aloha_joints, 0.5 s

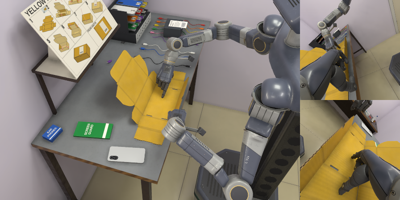R joints 41 71 -87 81 98 -63 -58, 510 -91 13, 11 0 -99, 1 100 1, 71, tips 15 -12 123, 15 105 124, 6 43 74, -10 40 67, -21 39 60. L joints 74 48 -74 106 96 -87 -59, 377 167 58, 3 -24 -97, -9 97 -25, 26, tips 16 -18 107, 16 -75 108, 6 -43 74, -10 -40 66, -22 -39 59. Torso joints 540. Base. Camera 273 907 1005, 21 -65 -73, -96 -29 -2
[1.295, 0.838, -1.299, 1.851, 1.682, -1.520, -1.021, 0.28, 0.016, -0.018, 0.107, 0.016, -0.075, 0.108, 0.006, -0.043, 0.074, -0.010, -0.040, 0.066, -0.022, -0.039, 0.059, 0.716, 1.237, -1.512, 1.415, 1.706, -1.096, -1.021, 0.74, 0.015, -0.012, 0.123, 0.015, 0.105, 0.124, 0.006, 0.043, 0.074, -0.010, 0.040, 0.067, -0.021, 0.039, 0.060, 0.540, 0.000, 0.000, 0.000]

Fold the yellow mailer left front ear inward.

[1.287, 0.815, -1.340, 1.677, 1.651, -1.577, -1.259, 0.27, 0.016, -0.018, 0.107, 0.016, -0.075, 0.108, 0.006, -0.043, 0.074, -0.010, -0.040, 0.066, -0.022, -0.039, 0.059, 0.711, 1.219, -1.527, 1.396, 1.699, -1.092, -1.039, 0.59, 0.018, 0.007, 0.128, 0.018, 0.091, 0.127, 0.006, 0.043, 0.074, -0.010, 0.040, 0.067, -0.021, 0.038, 0.060, 0.540, 0.000, 0.000, 0.000]
